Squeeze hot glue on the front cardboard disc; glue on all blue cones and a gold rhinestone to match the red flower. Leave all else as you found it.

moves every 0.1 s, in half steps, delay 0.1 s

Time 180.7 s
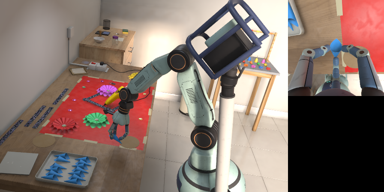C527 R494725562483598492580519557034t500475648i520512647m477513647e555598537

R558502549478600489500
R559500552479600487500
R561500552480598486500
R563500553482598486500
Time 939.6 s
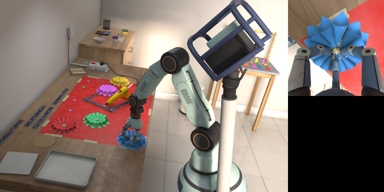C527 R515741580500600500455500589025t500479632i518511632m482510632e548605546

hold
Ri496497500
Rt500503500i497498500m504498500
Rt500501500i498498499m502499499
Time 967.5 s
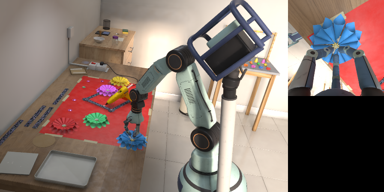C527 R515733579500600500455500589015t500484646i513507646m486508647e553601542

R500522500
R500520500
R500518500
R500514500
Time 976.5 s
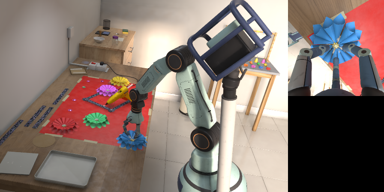C527 R515733580500600500454500589037t500474647i523513647m477513646e553601542

R502516501t500511500i490494500m510494500
R500520500502502501500t500503499i496498499m504498499
R498520499t500506497i492496496m507496496
R500518500t500502499i498499499m502499499
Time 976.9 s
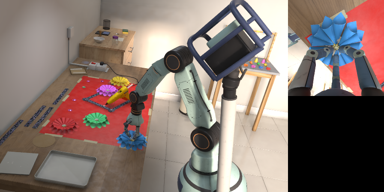C527 R515737580500600500455500589015t500485646i513508646m486508645e551603544

R499514502t500504499i495497498m505497498
R500510500t500505498i494496497m506496497
R500506500t500506497i492495496m508495496
R500504500t500496502i504502503m495503503
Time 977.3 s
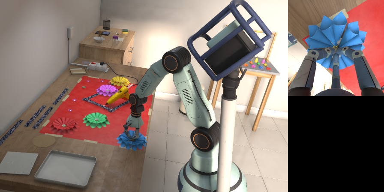C527 R515739580500600500455500589001t500491643i507504643m493504642e549604545

R500504500t500494503m494504504
hold
Rt500498501
hold
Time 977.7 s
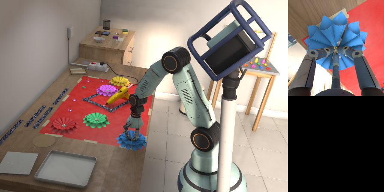C527 R515740580500600500455500589014t500485646i513507647m487508646e549604545

hold
Rt500505500i495498500m504498500
hold
Rt500505500i495497500
Rt500505500i495497499m504497500
Rt500505500m499500500
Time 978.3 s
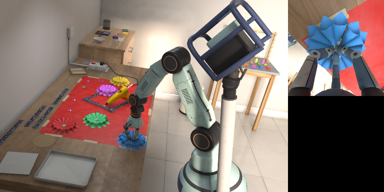C527 R515740580500600500455500589005t500490646i509505647m490506647e549604545

R500502500t500501499i497498498m502499499
hold
hold
hold
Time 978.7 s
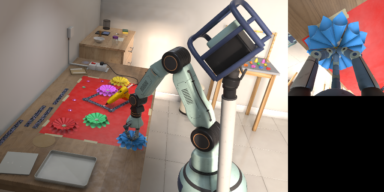C527 R515740580500600500455500589005t500490647i508505647m489506647e549604545

hold
R500502500500492500500
R500502500500484500500
R500502500500480500500
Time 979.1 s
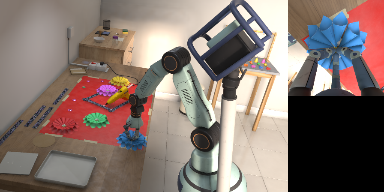C527 R515740580500600500452500587005t500490646i508505647m489506647e549604545

R500502500500480500500
R500500500501482498500
R500500500501482498500
R500502500500482500500
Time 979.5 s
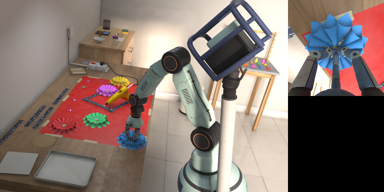C527 R515740580500600501440500580005t500490646i508505647m490506647e549604545

R500502500500482500500
R500502500500482500500
R500502500500482500500
R500502500500488500500
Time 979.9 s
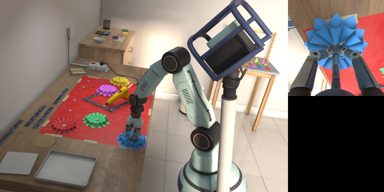C527 R515740580500600501429500571005t500490646i508505647m490506647e549604545

hold
hold
hold
hold
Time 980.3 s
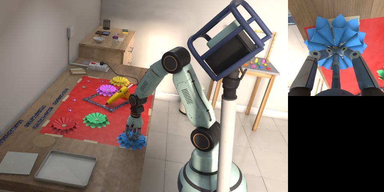C527 R515740580500600501427500568005t500490646i508505647m490506647e549604545

hold
hold
R500500500i498499499
R500498500t500495501i504502500m497502500
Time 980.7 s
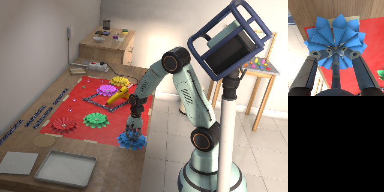C527 R515740580500600501427500568005t500490646i508504647m490506647e549604545

R500492500t500487500i512507500m490506500
R500484500500502500500t500483500i516509500m486508500
R500476500500514500500i514508500
R500472500500526500500t500493500
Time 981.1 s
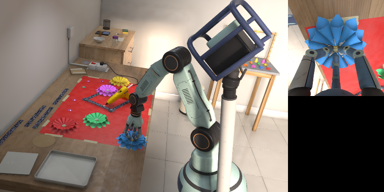C527 R515737580500600501428500570029t500476646i518510646m481511647e551603543

R499476502500530500500
R500484500498530499500
R500492500500530500500
R501498498500528500500
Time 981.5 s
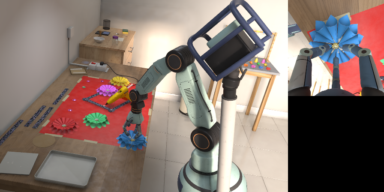C527 R515732580500600500446500584039t500472647i524514646m476514647e553601542

R499502497500518500500
hold
R500500500
hold
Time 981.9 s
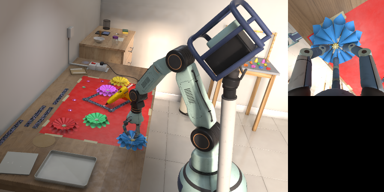C527 R515732580500600501455500589040t500472647i524514646m476514647e553601542

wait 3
R496494499499502502500t500488500i510506500m489506500
R492484499499508504500t500476500i520512500m479512500
R482468497498520506500t500466500i529517500m470517500
R474458494497530507500t500462500i534520500m466519500
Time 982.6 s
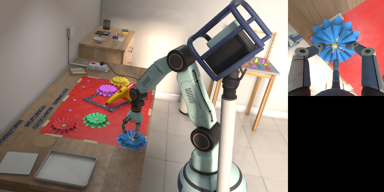C527 R512729579498600500462499593079t500451647i541523647m459524647e555600540

R464460492496538509500t500466499i527515500m473515500
R456468491496542509500t500480499i520512499m480511499
R448480490494546510500i510506499m490506499
R444490489493546512500t500498500
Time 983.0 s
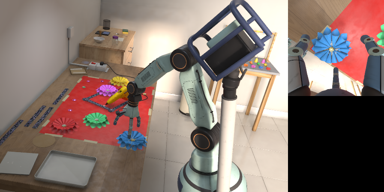C527 R503722577490600498493501600142t500419647i570541647m430540647e556598538

R444498489491544512500
R442498488491542512500
R442500488492538510500
R447500487493532508500
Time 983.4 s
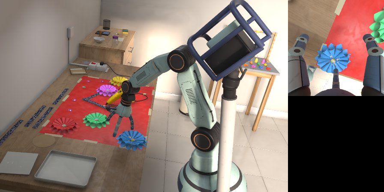C527 R490721575482598497524507597142t500418647i571541647m429541647e553600538

R462500492495522507500
R480500496497510503500
R492500499499504502500
hold
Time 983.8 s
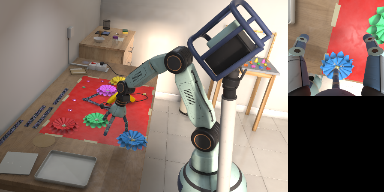C527 R484721573479598497535510593142t500418647i571541647m429541647e551602539

hold
hold
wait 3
R497512497
R496528494
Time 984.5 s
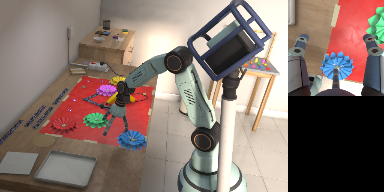C527 R484722573479598497535510593142t500418647i571541647m429541647e550602539

R494542493
R493546491498500499500
R496536494
R499524497
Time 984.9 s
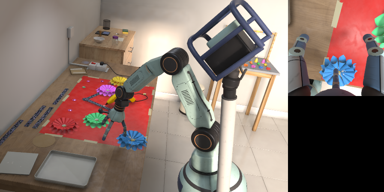C527 R483730572480598496535511593142t500418647i571541647m429541647e545606541

R496510499
R493504497
R491500496
R493500497
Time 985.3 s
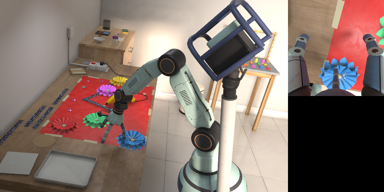C527 R482733571480598496535511593142t500418647i571541647m428541647e544607541

hold
R499500497
Rm501500500
hold
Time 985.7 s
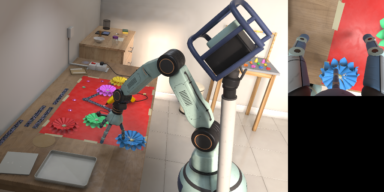C527 R481732571480598496535511593142t500418647i571541647m428541647e544607541

hold
hold
hold
R500492500
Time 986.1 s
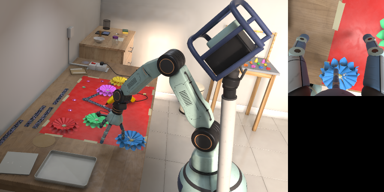C527 R481732571480598496535511593142t500418647i571541647m429541647e544607541

R501478503
R509458510
R517444516
R516458513
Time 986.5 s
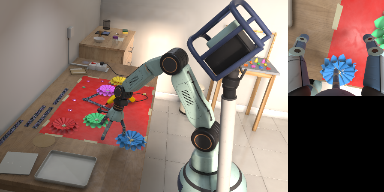C527 R483724572479598496535511593142t500418647i571541647m429541647e549603539

R508478507
R503492503
hold
hold
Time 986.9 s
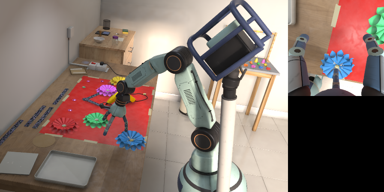C527 R484721573479598496535511593142t500418647i571541647m429541647e551602539

hold
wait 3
R502506501
R506516500
R513530499
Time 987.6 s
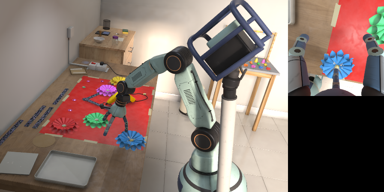C527 R485723573480598496535511593142t500418647i571541647m429541647e550602539

R517542500502500501500
R517548500
R516546502
R512532503
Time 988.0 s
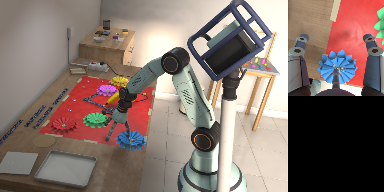C527 R489733574479598497535510593142t500418647i571541647m429541647e547605542

R506518502
R504510501
R506504502
hold
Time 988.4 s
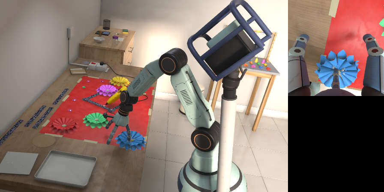C527 R490735574479598497535510593142t500418647i571541647m429541647e546606543

hold
hold
R502502501
R506502502
R506502502
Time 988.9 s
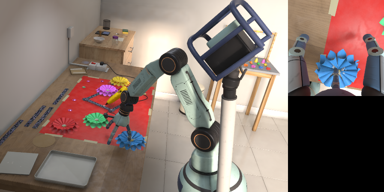C527 R491736574479598497535510593142t500418647i571541647m429541647e546606543

R504500501
hold
hold
R501500503
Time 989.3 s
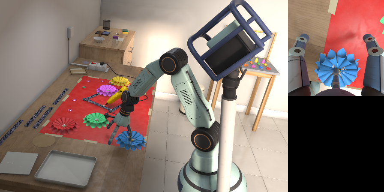C527 R491736574479598497535510593142t500418647i571541647m429541647e546606543

R503500503
R506500502
hold
R502500501
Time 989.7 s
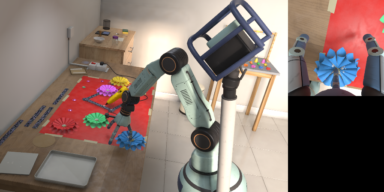C527 R492736575479598497535510593142t500418647i571541647m429541647e547605543

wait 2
R502500501
R503500503
R503500503
R504500501
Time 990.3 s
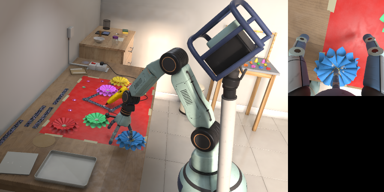C527 R493736575479598497535510593142t500418647i571541647m429541647e547605543

hold
hold
Rm499500500
hold
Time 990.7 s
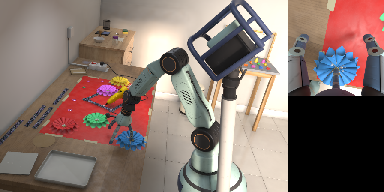C527 R493736576479598497535510593142t500418647i571541647m429541647e547605543

hold
R500494500
R496484499
R484464496
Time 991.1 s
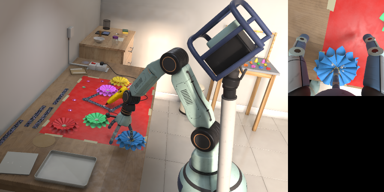C527 R493735575479598497535510593142t500418647i571541647m428541647e548604543

R473450493
R467448491m501500500
R467454491
R474468494
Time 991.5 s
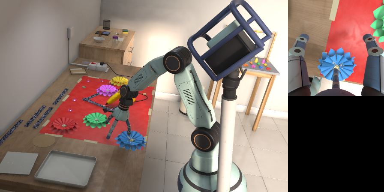C527 R487725574479598497535510593142t500418647i571541647m429541647e551602539

R486484499
R496494500
hold
hold
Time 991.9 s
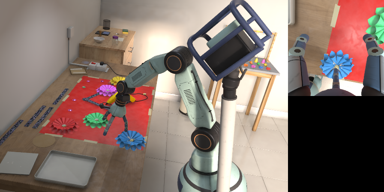C527 R484721574479598497535510593142t500418647i571541647m429541647e551602538

hold
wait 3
R502508501
R506516500
R515530500
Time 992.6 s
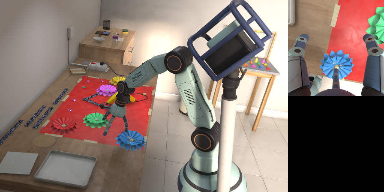C527 R485722574479598497534510593142t500418647i571541647m429541647e550602539

R521544502
R523550503
R520548504501502498500
R514534501
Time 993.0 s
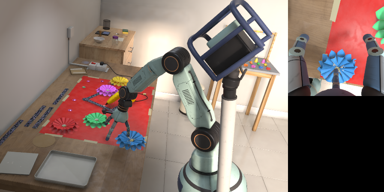C527 R489732574480598497535510593142t500418647i571541647m429541647e547605542

R506520500500500500500
R504510501
R505506504
hold
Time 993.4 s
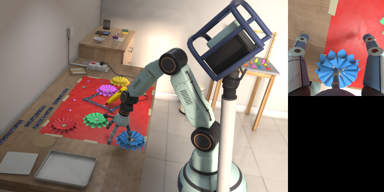C527 R491736574480598497535510593142t500418647i571541647m429541647e546606543

hold
hold
R502500501
R504502501
R504502501
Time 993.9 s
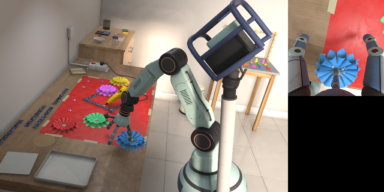C527 R491736575480598497535510593142t500418647i571541647m430541647e546606543

R504502501m499500500
R504502501
hold
Rm498501499
